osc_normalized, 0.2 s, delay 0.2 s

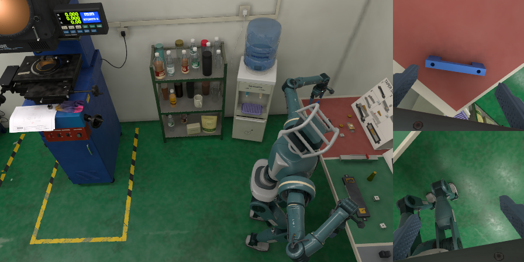R 243 -332 212, 0 1 -100, -21 -98 -1, 110. L 199 708 62, -1 0 -100, -64 -77 0, 108. Base. Camera -226 -1044 1654, -18 61 -77, 97 24 -3

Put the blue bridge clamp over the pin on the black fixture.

[0.000, 0.000, 0.000, 0.000, 0.000, 0.000, -1.00, 0.023, 0.002, -0.057, -0.001, -0.012, 0.039, -0.96, 0.000, 0.000, 0.000]
